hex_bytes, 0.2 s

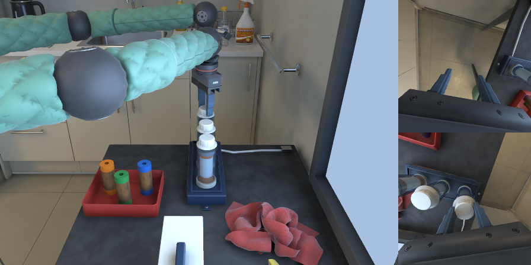R 22 448 969, 0 100 0, -46 0 89, 41. L 22 415 1229, 0 100 0, 0 0 -100, 60. Camera 1416, 0 48 88, 100 0 0

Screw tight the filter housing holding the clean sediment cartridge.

8007FC8047FE804D5AB84801802800800800800756
